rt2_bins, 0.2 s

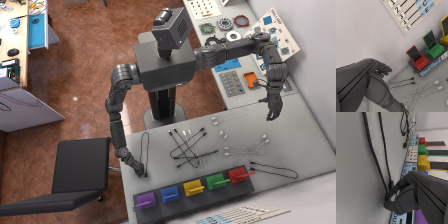R 471 -294 798, 68 -18 -71, 27 96 1, 2, tips 13 29 104, 13 50 105, 6 37 57, -8 33 51, -18 33 46. L 389 407 1245, 0 0 -100, -100 0 0, 81, tips 13 10 103, 18 -89 104, 3 -90 105, -11 -90 102, -24 -88 86. Base. Camera 618 -130 2103, -37 9 -93, 26 97 -1

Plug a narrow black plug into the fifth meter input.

0 137 133 145 128 128 146 255 128 128 128 128 128 128 128 128 128 128 128 128 128 128 128 128 128 128 128 128 128 0 128 128 128 128 128 128 128 128 128 128 128 128 128 128 128 128 128 128
